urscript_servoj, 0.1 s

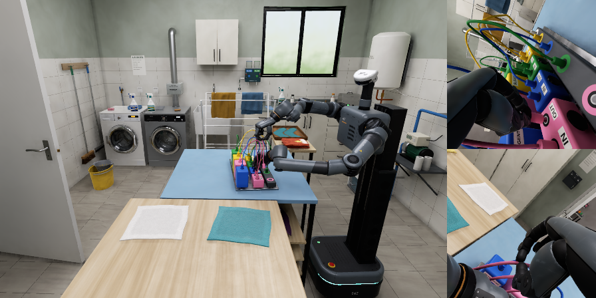R joints 103 13 -79 60 62 -68 67, 700 169 292, 15 0 -99, 98 14 15, 0, tips 18 36 108, 24 51 109, 6 45 63, -14 43 56. L joints 46 45 -37 64 -72 52 83, 703 135 112, 52 -18 -84, -2 97 -22, 0, tips 16 -39 124, 24 -51 124, 6 -49 125, -13 -48 121. Torso joints 704. Base. Camera 956 1526 736, -4 -94 -34, -100 4 0
servoj([1.7977, 0.2294, -1.3787, 1.0417, 1.0770, -1.1906, 1.1653]) # right
rq_move(255) # right
set_thumb([0.018, 0.036, 0.108]) # right
set_index([0.024, 0.051, 0.109]) # right
set_middle([0.006, 0.045, 0.063]) # right
set_ring([-0.014, 0.043, 0.056]) # right
servoj([0.8095, 0.7859, -0.6446, 1.1106, -1.2520, 0.9036, 1.4425]) # left
rq_move(255) # left
set_thumb([0.016, -0.039, 0.124]) # left
set_index([0.024, -0.051, 0.124]) # left
set_middle([0.006, -0.049, 0.125]) # left
set_ring([-0.013, -0.048, 0.121]) # left
set_torso([0.704])
set_base([0.000, 0.000, 0.0000])

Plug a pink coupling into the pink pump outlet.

servoj([1.7979, 0.2201, -1.3793, 1.0230, 1.0813, -1.1855, 1.1561]) # right
rq_move(254) # right
set_thumb([0.018, 0.042, 0.105]) # right
set_index([0.024, 0.044, 0.105]) # right
set_middle([0.006, 0.044, 0.064]) # right
set_ring([-0.013, 0.042, 0.056]) # right
servoj([0.8119, 0.7617, -0.6535, 1.0608, -1.2490, 0.9076, 1.4080]) # left
set_thumb([0.017, -0.049, 0.121]) # left
set_index([0.024, -0.047, 0.123]) # left
set_middle([0.006, -0.045, 0.123]) # left
set_base([0.000, 0.000, 0.0004])
